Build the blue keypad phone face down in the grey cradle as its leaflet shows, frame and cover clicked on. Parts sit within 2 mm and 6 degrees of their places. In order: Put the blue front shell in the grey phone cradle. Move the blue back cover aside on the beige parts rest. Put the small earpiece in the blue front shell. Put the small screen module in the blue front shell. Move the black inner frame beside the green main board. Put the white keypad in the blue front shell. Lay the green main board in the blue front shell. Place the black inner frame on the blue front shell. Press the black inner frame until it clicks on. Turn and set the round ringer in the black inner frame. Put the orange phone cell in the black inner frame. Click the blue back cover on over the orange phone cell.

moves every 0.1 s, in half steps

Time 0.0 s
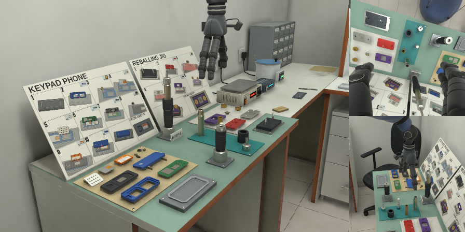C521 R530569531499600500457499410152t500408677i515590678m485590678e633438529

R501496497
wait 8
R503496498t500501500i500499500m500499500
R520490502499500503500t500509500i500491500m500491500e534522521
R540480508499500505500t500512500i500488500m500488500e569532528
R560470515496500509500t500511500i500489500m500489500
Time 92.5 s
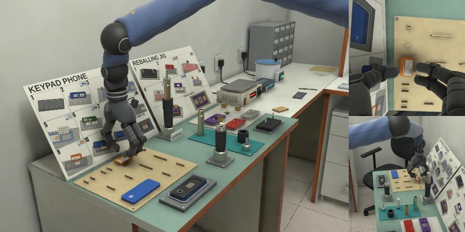C521 R453625484500600500580500440033t500471659i515527660m485527660e545493523

R501498497
hold
hold
R501506497
R501514497
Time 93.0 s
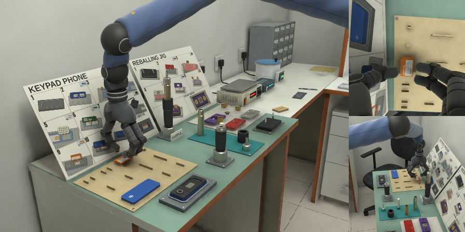C521 R452625484500600500580500440033t500471659i515527660m485527660e544493523

R501518497
R502516499
R502512499
R501508497
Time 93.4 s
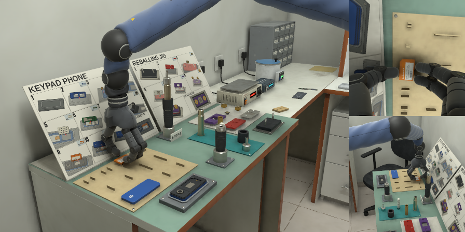C521 R452629484500600500580500440033t500471659i515527660m485527660e544496523

hold
hold
hold
Rt500506500i500495500m500496501
hold
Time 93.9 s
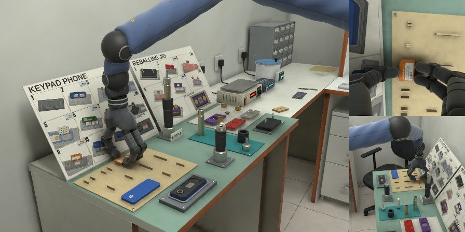C521 R452630484500600500580500440031t500472659i515526660m485526660e543496523

Ri500495500m500495500
Rt500499500i500499500m500498500
Rt500500498i500498499m500499499
Rt500502498m500498499
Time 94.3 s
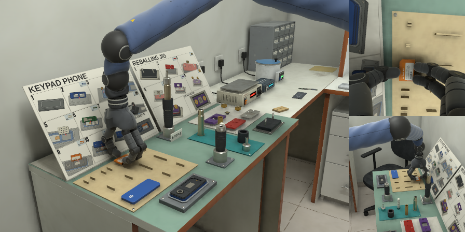C521 R452630484500600500580500440026t500475659i515523660m485523660e543496523

Ri500498499
Rt500503499i500497499m500498499
hold
hold
R501490497
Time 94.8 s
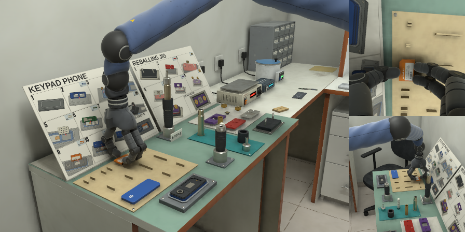C521 R452630484500600500580500440026t500474659i515523660m485523660e543496523

R502482496
R509468492
R520458483e513472502
R539456467
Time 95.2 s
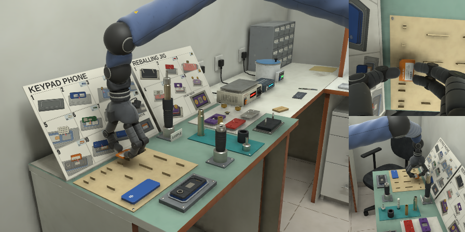C521 R456623482500600500580500440026t500474659i515523660m485523660e546492523

R556460454
R570468446
R576474440
R578484436e517488508
